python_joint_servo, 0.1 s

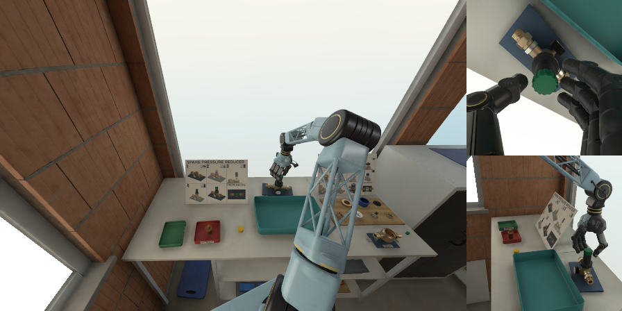R joints 55 44 30 87 -25 56 -118, 675 -432 158, 0 0 -100, -19 98 0, 48, tips 0 -37 176, 30 34 178, 0 35 178, -30 34 178. Torso joints 546. Camera 23 171 858, 78 -30 -55, -36 -93 0
arm.servo_j([0.953, 0.769, 0.528, 1.511, -0.440, 0.979, -2.060])
arm.gripper.move(0.048)
arm.move_thumb(0.000, -0.037, 0.176)
arm.move_index(0.030, 0.034, 0.178)
arm.move_middle(0.000, 0.035, 0.178)
arm.move_ring(-0.030, 0.034, 0.178)
torso.move(0.546)

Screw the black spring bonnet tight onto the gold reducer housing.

arm.servo_j([1.000, 0.791, 0.606, 1.510, -0.506, 0.997, -2.364])
arm.gripper.move(0.045)
arm.move_thumb(0.000, -0.034, 0.176)
arm.move_index(0.030, 0.031, 0.178)
arm.move_middle(0.000, 0.032, 0.178)
arm.move_ring(-0.030, 0.031, 0.178)
